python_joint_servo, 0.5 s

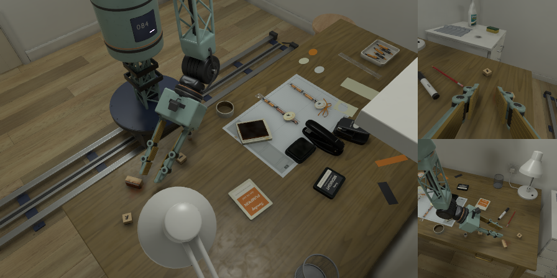R joints 13 58 113 -114 51 -10, 784 -417 72, 24 -78 -57, -96 -29 0, 41. Torso joints 153. Camera 1242 -595 833, -46 40 -80, 67 74 -1
arm.servo_j([0.221, 1.017, 1.974, -1.983, 0.893, -0.166])
arm.gripper.move(0.041)
torso.move(0.153)

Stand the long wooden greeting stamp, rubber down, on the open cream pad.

arm.servo_j([0.315, 1.022, 2.210, -2.430, 1.156, 0.065])
arm.gripper.move(0.100)
